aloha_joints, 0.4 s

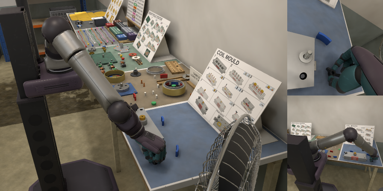R joints 89 64 25 76 20 20 -71, 318 -567 15, 0 0 -100, 87 -49 0, 6, tips 16 31 123, 16 61 124, 6 44 72, -10 40 65, -21 39 59. Torso joints 696. Base. Camera 46 -1335 706, 26 85 -46, 95 -32 -4
[1.558, 1.125, 0.439, 1.320, 0.342, 0.344, -1.232, 0.06, 0.016, 0.031, 0.123, 0.016, 0.061, 0.124, 0.006, 0.044, 0.072, -0.010, 0.040, 0.065, -0.021, 0.039, 0.059, 0.696, 0.000, 0.000, 0.000]

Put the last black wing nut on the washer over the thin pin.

[1.558, 1.125, 0.440, 1.321, 0.342, 0.344, -1.232, 0.15, 0.015, 0.028, 0.124, 0.015, 0.066, 0.125, 0.006, 0.044, 0.074, -0.010, 0.041, 0.066, -0.021, 0.039, 0.059, 0.696, 0.000, 0.000, 0.000]
